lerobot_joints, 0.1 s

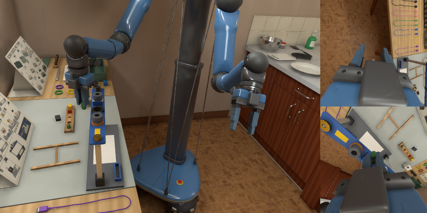R joints -10 48 62 0 -112 1, 666 -113 315, -5 -1 -100, 16 -99 0, 17. L joints 33 18 116 11 -100 4, 541 465 363, 56 14 -81, 47 -87 18, 51. Torso joints 820. Base. Camera 1248 516 813, -76 -38 -52, -49 87 8
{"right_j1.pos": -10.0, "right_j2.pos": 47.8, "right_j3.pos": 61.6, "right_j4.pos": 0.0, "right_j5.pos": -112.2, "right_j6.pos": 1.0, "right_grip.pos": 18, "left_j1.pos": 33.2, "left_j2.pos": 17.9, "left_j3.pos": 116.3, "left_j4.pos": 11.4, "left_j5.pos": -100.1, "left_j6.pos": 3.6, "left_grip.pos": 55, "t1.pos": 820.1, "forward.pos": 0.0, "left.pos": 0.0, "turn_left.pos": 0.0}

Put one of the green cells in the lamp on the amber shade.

{"right_j1.pos": -13.9, "right_j2.pos": 48.6, "right_j3.pos": 62.2, "right_j4.pos": -0.1, "right_j5.pos": -112.1, "right_j6.pos": 3.4, "right_grip.pos": 0, "left_j1.pos": 33.2, "left_j2.pos": 17.9, "left_j3.pos": 116.4, "left_j4.pos": 11.4, "left_j5.pos": -100.2, "left_j6.pos": 3.7, "left_grip.pos": 55, "t1.pos": 820.1, "forward.pos": 0.1, "left.pos": -0.1, "turn_left.pos": 0.0}
